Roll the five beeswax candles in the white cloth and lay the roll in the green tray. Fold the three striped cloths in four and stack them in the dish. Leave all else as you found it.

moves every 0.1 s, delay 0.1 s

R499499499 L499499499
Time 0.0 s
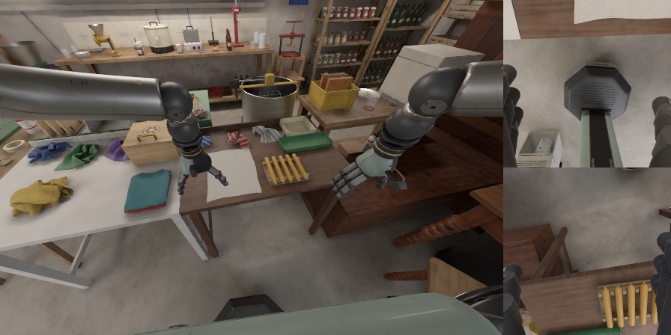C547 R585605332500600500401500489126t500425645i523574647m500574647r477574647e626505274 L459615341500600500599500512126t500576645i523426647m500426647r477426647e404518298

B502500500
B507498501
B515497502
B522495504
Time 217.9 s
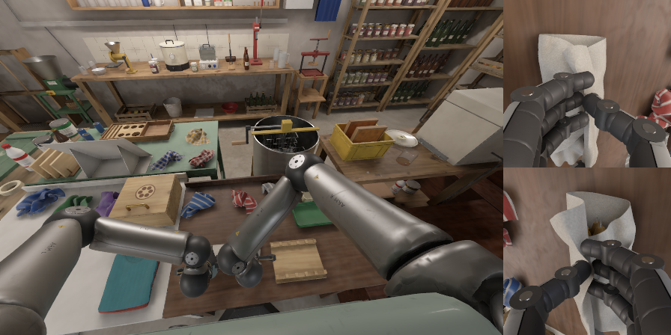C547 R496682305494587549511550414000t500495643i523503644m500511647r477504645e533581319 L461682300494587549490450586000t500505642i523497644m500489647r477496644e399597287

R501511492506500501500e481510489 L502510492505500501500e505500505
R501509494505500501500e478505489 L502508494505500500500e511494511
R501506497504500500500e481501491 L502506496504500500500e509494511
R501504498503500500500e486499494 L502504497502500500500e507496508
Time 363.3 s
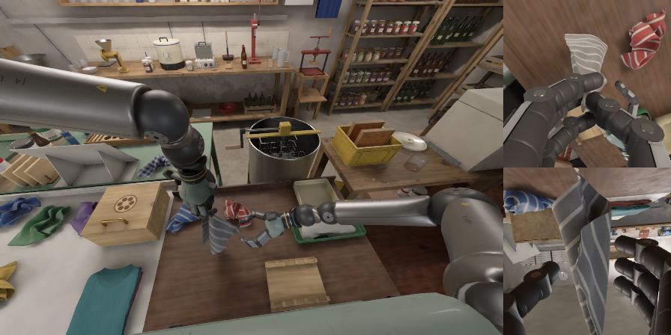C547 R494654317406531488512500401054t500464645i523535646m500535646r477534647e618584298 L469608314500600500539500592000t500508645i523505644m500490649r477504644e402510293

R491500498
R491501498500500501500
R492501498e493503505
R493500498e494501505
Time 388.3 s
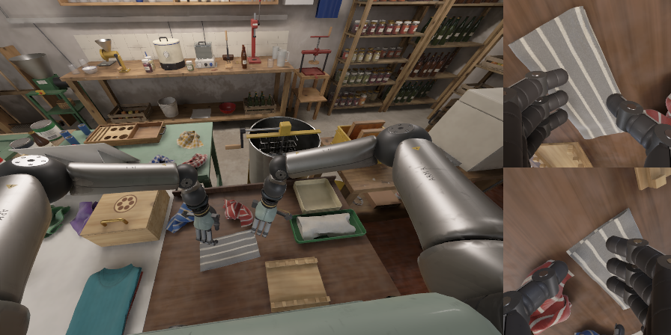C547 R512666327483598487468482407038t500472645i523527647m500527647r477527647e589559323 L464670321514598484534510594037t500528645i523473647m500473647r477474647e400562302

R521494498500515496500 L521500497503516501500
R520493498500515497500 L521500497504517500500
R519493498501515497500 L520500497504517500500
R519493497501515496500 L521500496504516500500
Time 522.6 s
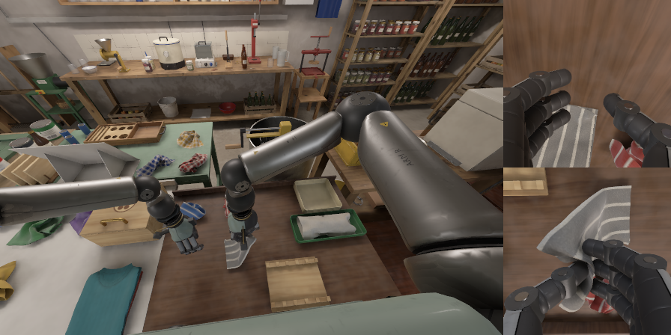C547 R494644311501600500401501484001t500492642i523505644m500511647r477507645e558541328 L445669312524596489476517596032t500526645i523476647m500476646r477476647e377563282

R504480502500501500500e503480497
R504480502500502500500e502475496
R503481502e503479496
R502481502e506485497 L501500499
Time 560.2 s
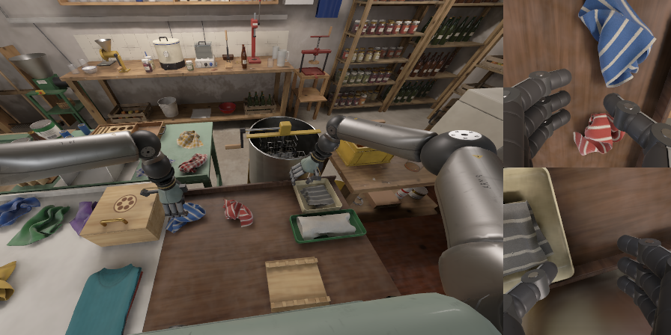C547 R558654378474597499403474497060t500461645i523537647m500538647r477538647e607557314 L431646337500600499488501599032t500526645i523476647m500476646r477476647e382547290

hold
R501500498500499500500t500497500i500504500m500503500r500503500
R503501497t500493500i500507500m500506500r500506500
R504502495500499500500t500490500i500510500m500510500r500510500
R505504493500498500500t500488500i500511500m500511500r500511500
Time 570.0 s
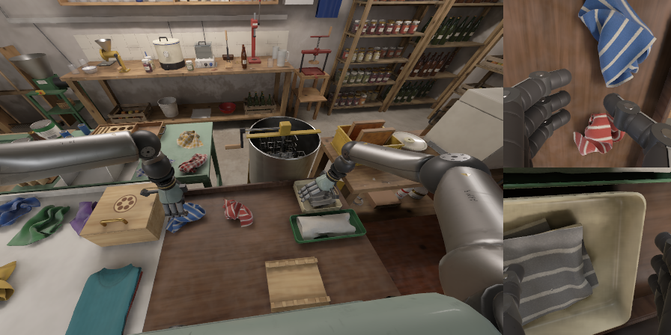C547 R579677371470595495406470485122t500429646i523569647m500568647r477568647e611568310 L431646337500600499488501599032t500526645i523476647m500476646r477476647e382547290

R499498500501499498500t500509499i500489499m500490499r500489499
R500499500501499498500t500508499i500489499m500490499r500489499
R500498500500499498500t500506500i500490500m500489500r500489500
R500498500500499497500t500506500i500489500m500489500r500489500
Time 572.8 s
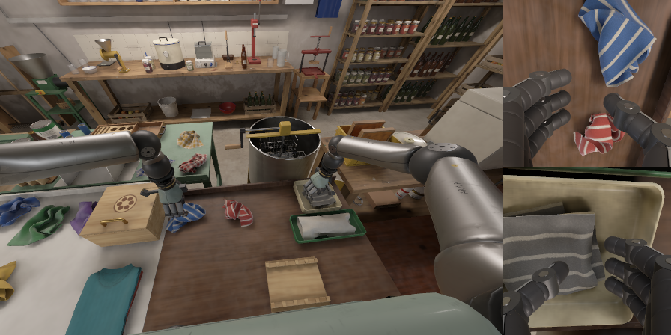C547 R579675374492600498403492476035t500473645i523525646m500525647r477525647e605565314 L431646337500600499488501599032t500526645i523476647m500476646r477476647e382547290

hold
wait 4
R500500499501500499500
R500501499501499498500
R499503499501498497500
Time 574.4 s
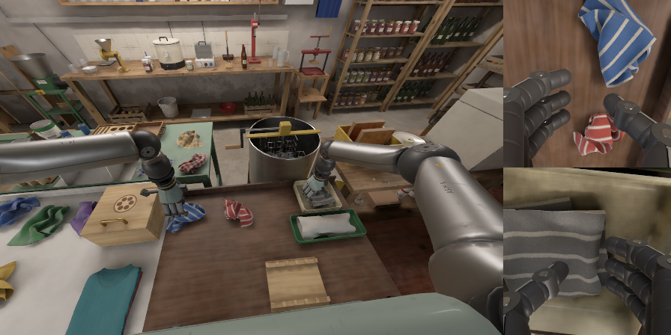C547 R579680375505600502404505471035t500473645i523526646m500525647r477525647e601567317 L431646337500600499488501599032t500526645i523476647m500476646r477476647e382546290

R500499499
hold
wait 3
R499500498
R499501498
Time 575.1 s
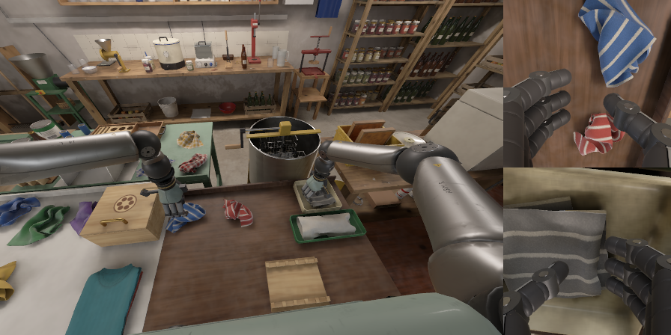C547 R579681375505600502405506471035t500473645i523526646m500525647r477525647e600567317 L431646337500600499488501599032t500526645i523476647m500476646r477476647e382547290

R498502497
R498503497500499500500
R498503497
R499503497
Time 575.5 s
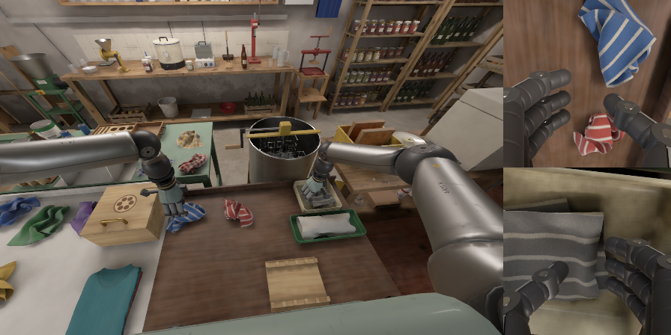C547 R578682375505600502405506470035t500473645i523526646m500525647r477525647e600568317 L431646337500600499488501599032t500526645i523476647m500476646r477476647e382547290

R499503498
R500504498
R500504499
R500503499
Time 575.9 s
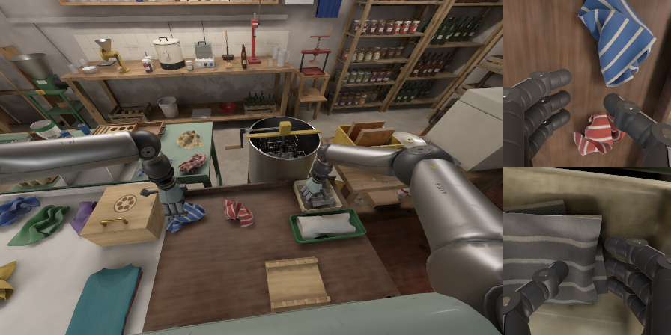C547 R578684374505600502405506470035t500473645i523526646m500525647r477525647e599570317 L431646337500600499488501599032t500526645i523476647m500476646r477476647e382547290

R499503499
R500503499
R500502499
R500501498
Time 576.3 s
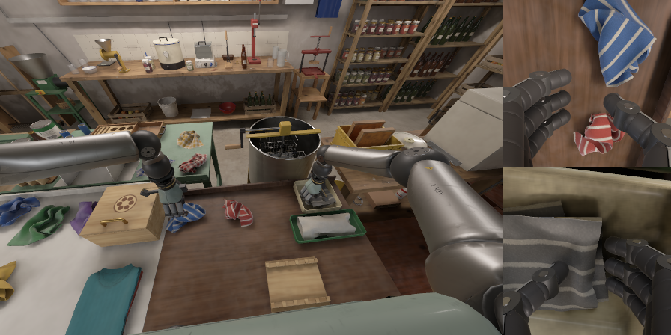C547 R578686374505600502405505470035t500473645i523526646m500525647r477525647e598571317 L431646337500600499488501599032t500526645i523476647m500476646r477476647e382547290

R500501498
hold
R500499499
Rm500501499
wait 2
Rm500501500
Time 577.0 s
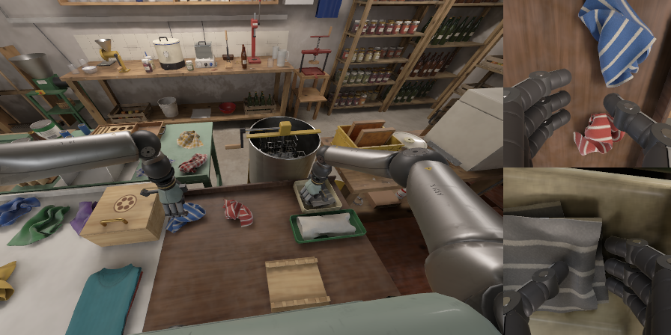C547 R578686374505600502405505470036t500473645i523526646m500526646r477525647e598571317 L431646337500600499488501599032t500526645i523476647m500476646r477476647e382547290

hold
Rr500499500
R501499499
Rt500504500i500498500m500499500r500498500
R502499499t500508498i500496499m500497499r500496499
R502499499t500511497i500494499m500495499r500495499
R502499499t500510497i500494499m500494499r500494499
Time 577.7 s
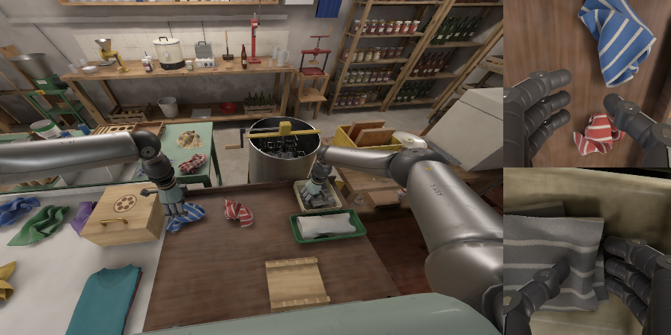C547 R579686375505600502405506470031t500476644i523524646m500524646r477523646e599571317 L431646337500600499488501599032t500526645i523476647m500476646r477476647e382547290

R502499499
R502498499t500505499i500496499m500495499r500496499
Rt500504500i500496500m500496500r500496500
R501499499t500504500
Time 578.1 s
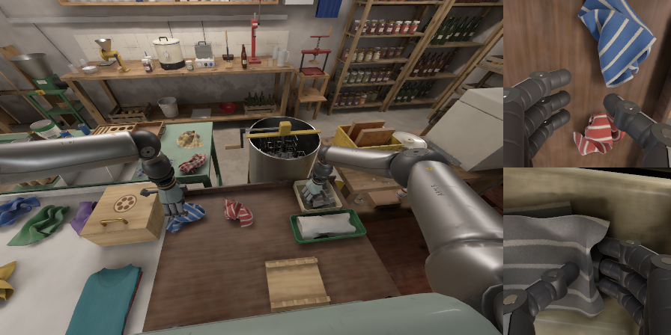C547 R579686375505600502405506470017t500484642i523518645m500519645r477518645e599571317 L431646337500600499488501599032t500526645i523476647m500476646r477476647e382547290

R502499500i500497500m500497500r500497500
Rt500504500i500497500m500497500r500497500
R501499499i500497500m500496500r500496500
R501499499t500503500i500497500
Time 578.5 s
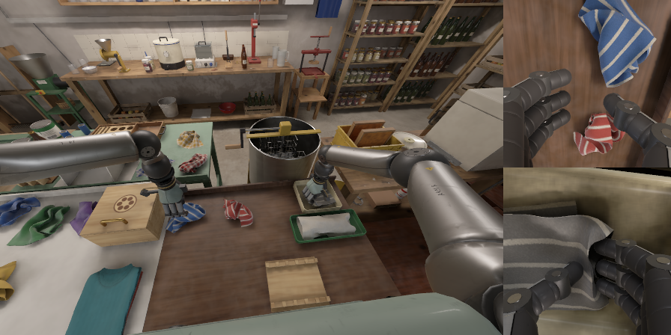C547 R580686375505600502405505470010t500488642i523515645m500516645r477514645e599571317 L431646337500600499488501599032t500526645i523476647m500476646r477476647e382547290

Ri500497500m500497500
Rr500498500
Rt500499501i500499500r500499500
Rt500497502i500501501m500500501r500500501
Rm500501501
Rt500497502r500501501
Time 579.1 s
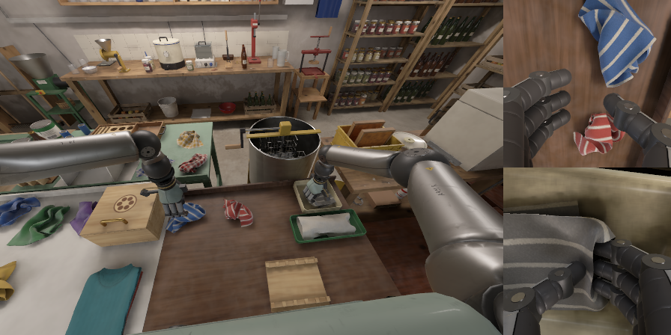C547 R580686375505600502405505470009t500487644i523513646m500514646r477512647e599571317 L431646337500600499488501599032t500526645i523476647m500476646r477476647e382547290

hold
Rt500498501
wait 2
Rt500502500i500498500m500498500r500498500
Rt500506498i500496499m500496499r500496499
R500498499t500508497i500495499m500495499r500495498
Rt500508497i500495499m500495499r500495498
R500498499i500496499m500496499
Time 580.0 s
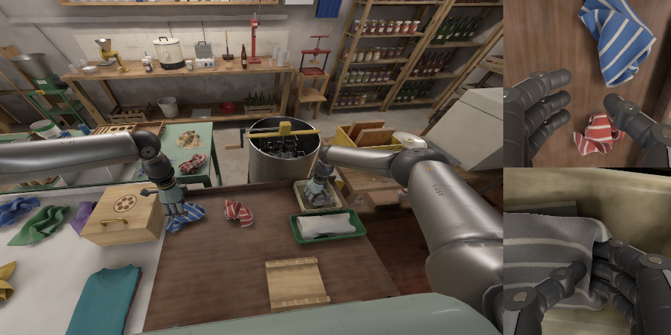C547 R580686375505600502405506470002t500492642i523509645m500511646r477508645e599570317 L431646337500600499488501599032t500526645i523476647m500476646r477476647e382547290

R500498498t500505498m500496499r500497499
Ri500498499
R500498499m500495499
hold
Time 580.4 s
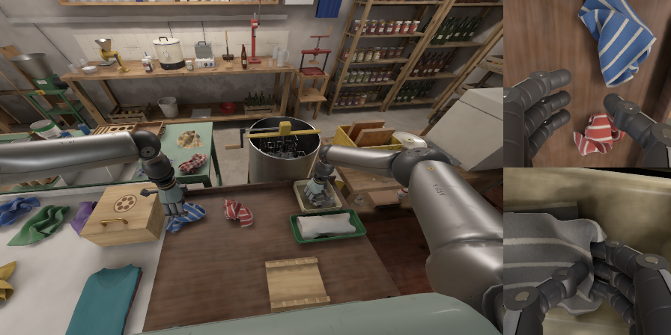C547 R580685375505600502405505470000t500493642i523506645m500511646r477506645e599570317 L431646337500600499488501599032t500526645i523476647m500476646r477476647e382547290

Rt500505498
hold
R499499499500500501500i500499500
R499498498500501501500r500498500
R499496498500502502500
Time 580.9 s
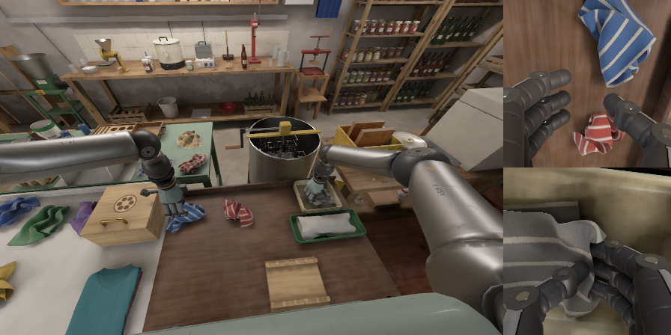C547 R580685375504600502405505471000t500493642i523506644m500511647r477506645e600570316 L431646337500600499488501599032t500526645i523476647m500476646r477476647e382547290

R497495499499502503500m500494498
R496494499499503503500i500499500
R495494499500503502500t500505498
R495495498500503501500
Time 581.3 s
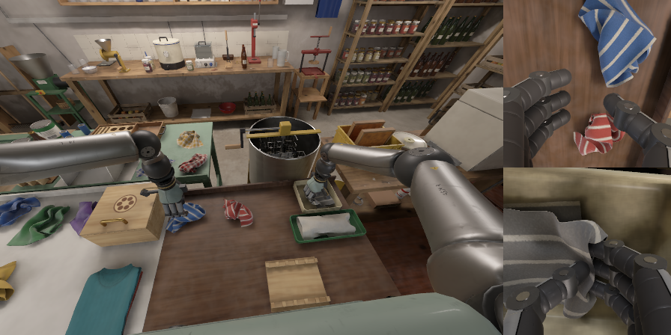C547 R578683375500600501403501474000t500493642i523505645m500511647r477505645e600569316 L431646337500600499488501599032t500526645i523476647m500476646r477476647e382547290

R494495498500503501500
R493495499500503500500r500499500
R493496499500503500500i500499500
R493496499500503500500
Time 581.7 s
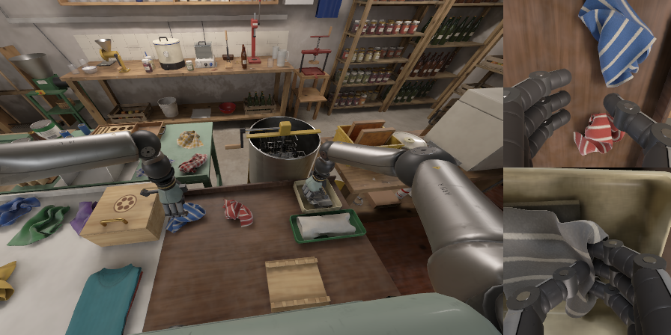C547 R576682375500600500402500479000t500494642i523505645m500511647r477504645e600569316 L431646337500600499488501599032t500526645i523476647m500476646r477476647e382547290

R493496498500503500500t500505498m500493498
R493496498500503500500
R495497499500503500500
R496497499r500499500
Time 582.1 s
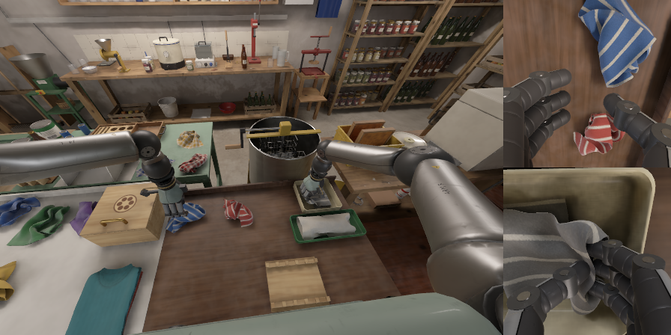C547 R573680375500600500401500483000t500494642i523504645m500511647r477504645e600569317 L431646337500600499488501599032t500526645i523476647m500476646r477476647e382547290

R497497499500501500500
R498498499
Rt500506498i500499500
hold
hold
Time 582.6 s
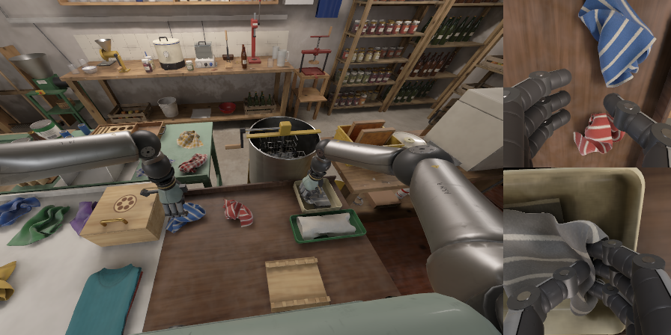C547 R572680375500600500401500484000t500494643i523504645m500511647r477503645e599569317 L431646337500600499488501599032t500526645i523476647m500476646r477476647e382547290

Rm500492497r500499500
Ri500499500
R501498499m500491497
R502497499
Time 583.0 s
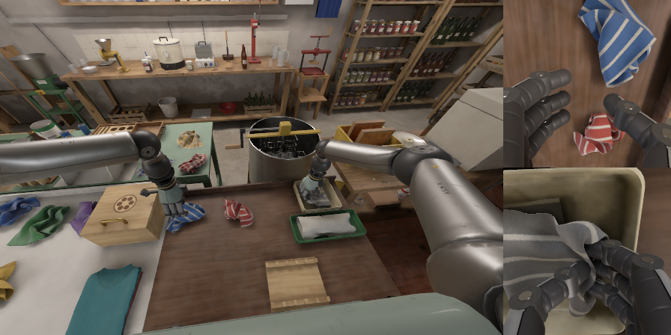C547 R572680375500600500401500484000t500494643i523503645m500512647r477503645e599569317 L431646337500600499488501599032t500526645i523476647m500476646r477476647e382547290

R503495499
R504494499
R505493500500499500500
R505493499t500506498
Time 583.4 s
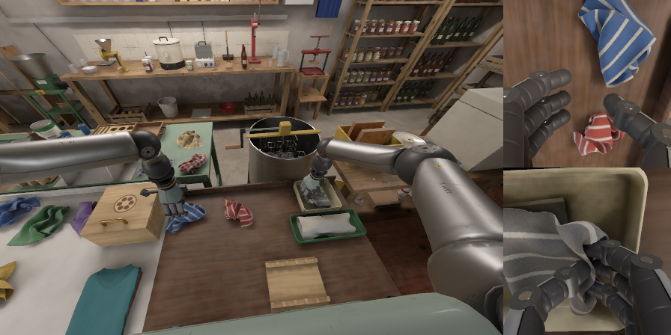C547 R574678375500600500401500484000t500494643i523503645m500512647r477502645e601568316 L431646337500600499488501599032t500526645i523476647m500476646r477476647e382547290

R506492499500499500500
R506492500t500507497i500499500r500499500
R506491500500499500500
R506491500500499500500m500490497
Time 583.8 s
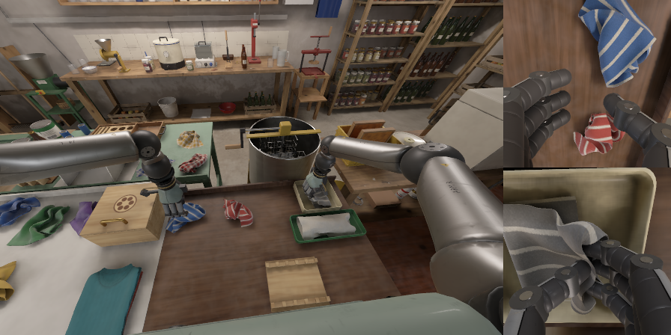C547 R576675376500600500402500482000t500495643i523503645m500512648r477502645e602566316 L431646337500600499488501599032t500526645i523476647m500476646r477476647e382547290

R506492500500499500500
R506493500500499500500
R507492500500499500500
R507492500500499500500t500507497i500499500r500499500
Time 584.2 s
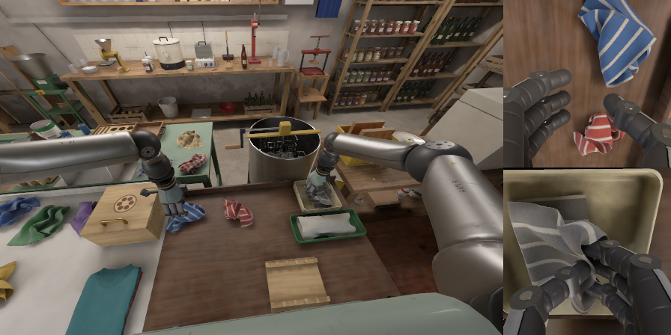C547 R579672376500600500402500481000t500495643i523502645m500512648r477502645e604564315 L431646337500600499488501599032t500526645i523476647m500476646r477476647e382547290

R508493500500499500500
R508494500m500490496
R508495500500499500500r500499499
R508495500m500489496
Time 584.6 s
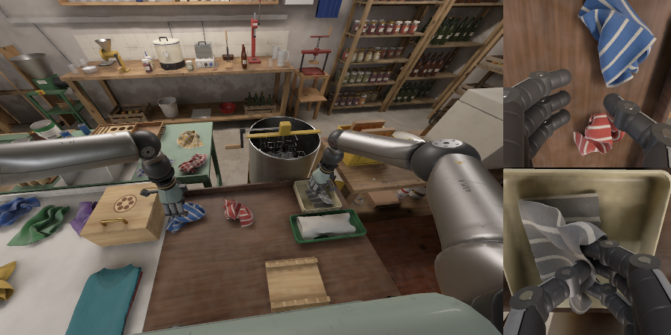C547 R583669377500600500402500479000t500495643i523502645m500512648r477501645e606563315 L431646337500600499488501599032t500526645i523476647m500476646r477476647e382547290

R509496500500499500500
R509496501
R509496501500499500500
R509496501
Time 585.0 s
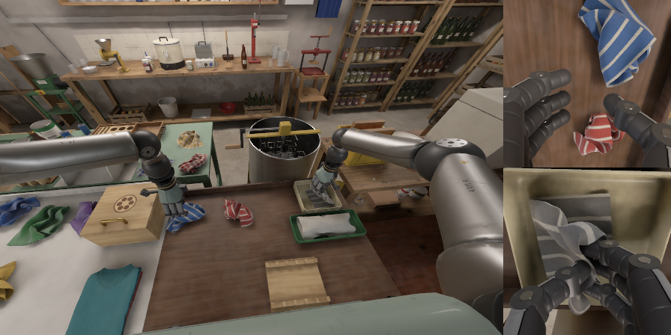C547 R586668378499600500402499478000t500495643i523502645m500512648r477500644e606562314 L431646337500600499488501599032t500526645i523476647m500476646r477476647e382547290

R509496500500499499500
R508496500
R509496500501499500500
R509496500
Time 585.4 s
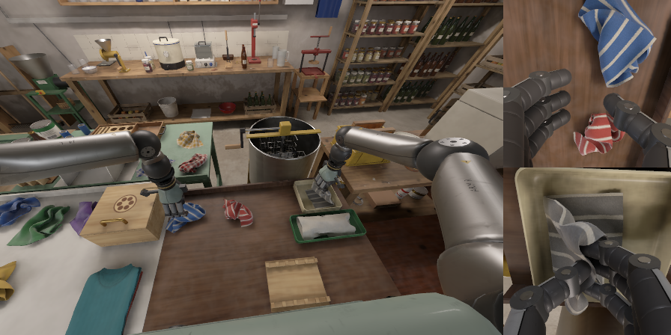C547 R590667378500600500403500477000t500495643i523502645m500512648r477500644e608561313 L431646337500600499488501599032t500526645i523476647m500476646r477476647e382547290

R509496501500499500500
R509496501
R507496500500499500500
R506496500
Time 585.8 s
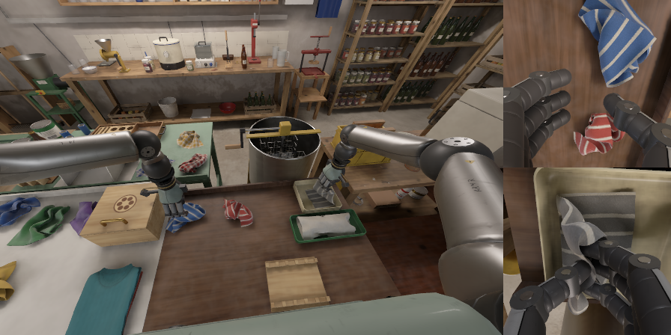C547 R595666379500600500403500475000t500495643i523502645m500512648r477500644e608560313 L431646337500600499488501599032t500526645i523476647m500476646r477476647e382547290

R505497500
R504498499
R502498499
hold
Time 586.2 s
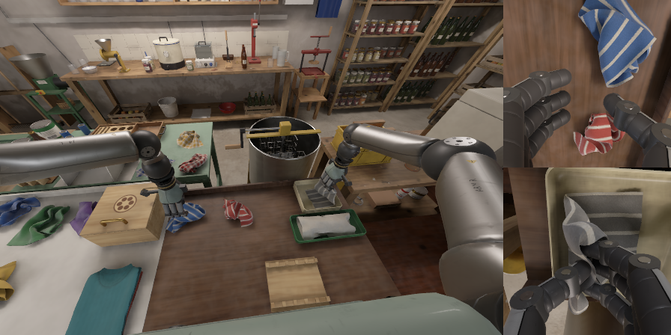C547 R597665380500600500403500475000t500495643i523502645m500512648r477500644e608560313 L431646337500600499488501599032t500526645i523476647m500476646r477476647e382547290

hold
hold
R501500498
R502500498
R504501498500501500500
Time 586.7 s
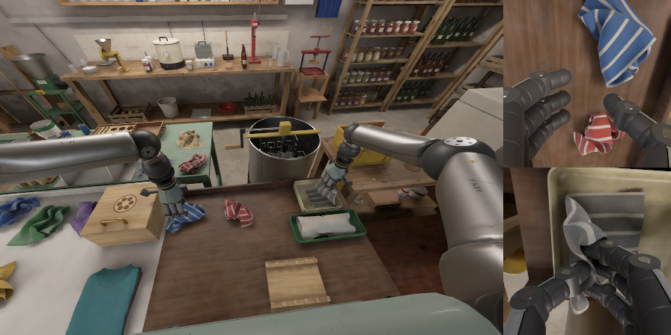C547 R597665380500600500403500475000t500495643i523502645m500512648r477500644e608560313 L431646337500600499488501599032t500526645i523476647m500476646r477476647e382547290

R506502498500502499500
R505503497500502499500
R503504496500502498500
R499505496501502497500
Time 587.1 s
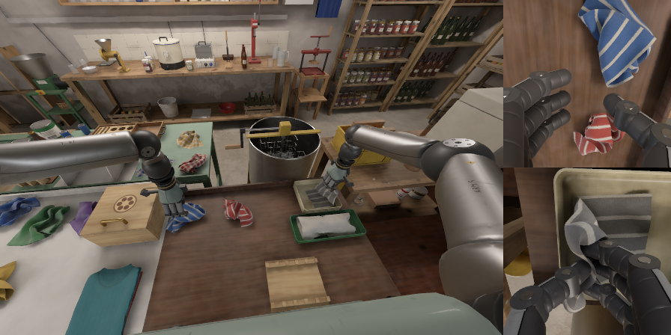C547 R600667379501600500402501478000t500495643i523502645m500512648r477500644e608561313 L431646337500600499488501599032t500526645i523476647m500476646r477476647e382547290

R494505496501501497500
R492504496501500497500e494500504
R491504496501500497500
R492503496501500497500
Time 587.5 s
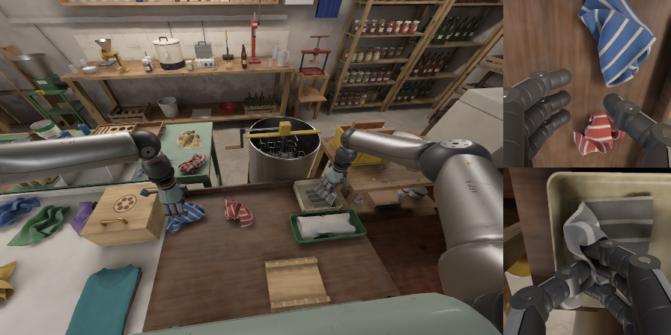C547 R597670378506600501402506479000t500495643i523502645m500512648r477500644e608562313 L431646337500600499488501599032t500526645i523476647m500476646r477476647e382547290

R492504496500500497500
R492504496500500498500
R492504496501500498500
R492504497
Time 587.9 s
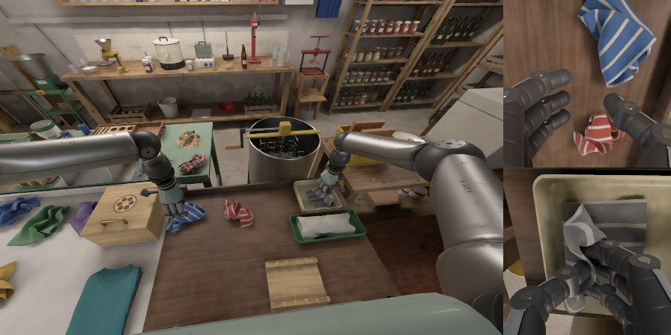C547 R594672377510600502403510479000t500495643i523502645m500512648r477500644e607563314 L431646337500600499488501599032t500526645i523476647m500476646r477476647e382547290

R492504496500500499500
R492504496500500498500
R491505497
R492505497501500498500
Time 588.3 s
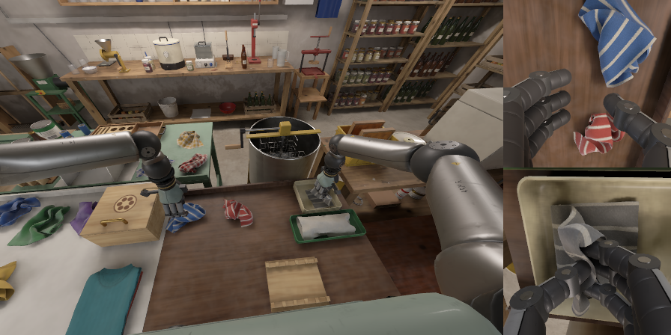C547 R590674376512599502403512479000t500495643i523502645m500512648r477500644e605564315 L431646337500600499488501599032t500526645i523476647m500476646r477476647e382547290

R493504496
R493505496500500499500
R493505497
R493506497
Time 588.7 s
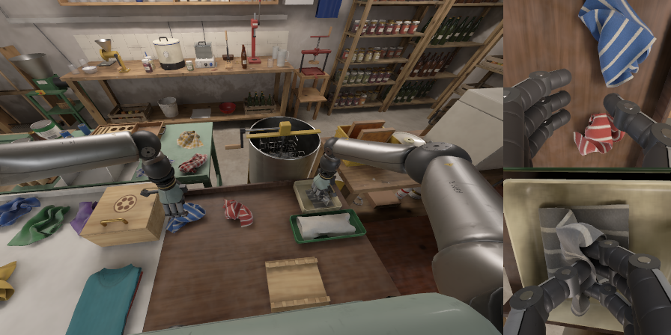C547 R587677375514599502403514479000t500495643i523502645m500512648r477500644e603566316 L431646337500600499488501599032t500526645i523476647m500476646r477476647e382547290

R494506497
R495506498
R494506498
R494505497
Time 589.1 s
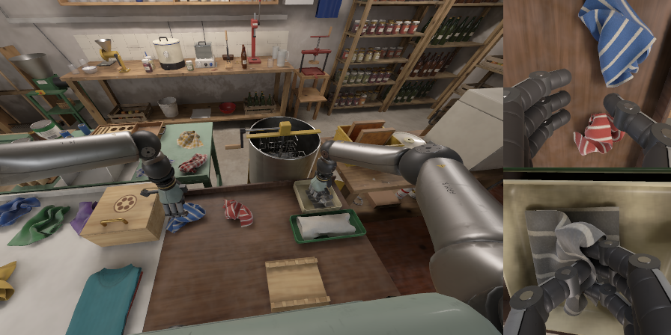C547 R585680374514599502403514479000t500495643i523502645m500512648r477500644e601568316 L431646337500600499488501599032t500526645i523476647m500476646r477476647e382547290

R495505497
R497503498
R498502498
hold
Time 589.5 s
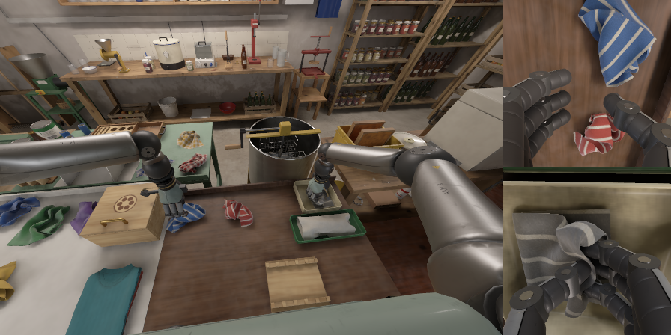C547 R583682374514599502403514479000t500495643i523502645m500512648r477500644e600569316 L431646337500600499488501599032t500526645i523476647m500476646r477476647e382547290

hold
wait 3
R499498499
R498497499500500501500
R496496499500501502500
